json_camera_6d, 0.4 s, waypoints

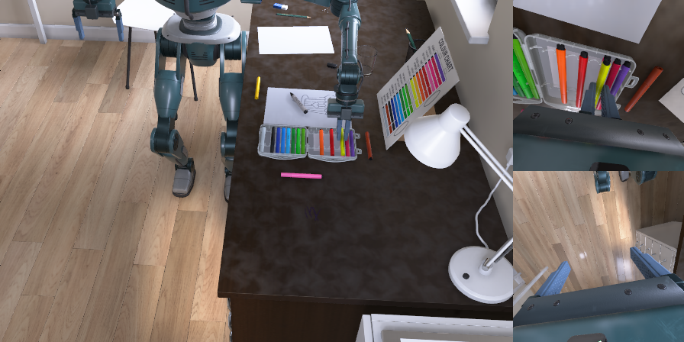R -470 -411 1672, -1 71 70, 100 5 -4, 110. L 276 -112 1776, -2 87 49, 100 5 -5, 11. Base. Camera 1937, 1 -72 -70
{"right": {"position": [-0.470, -0.411, 1.672], "rotation": [0.063, -0.700, 0.711, 0.998, 0.053, -0.036], "gripper": 0.110}, "left": {"position": [0.276, -0.112, 1.776], "rotation": [0.065, -0.492, 0.868, 0.998, 0.047, -0.048], "gripper": 0.011}, "base": [0.000, 0.000, 0.000]}

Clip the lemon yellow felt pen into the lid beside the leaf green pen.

{"right": {"position": [-0.469, -0.410, 1.671], "rotation": [0.063, -0.701, 0.710, 0.998, 0.053, -0.035], "gripper": 0.110}, "left": {"position": [0.271, -0.122, 1.767], "rotation": [0.066, -0.496, 0.866, 0.998, 0.048, -0.049], "gripper": 0.007}, "base": [0.000, 0.000, 0.000]}
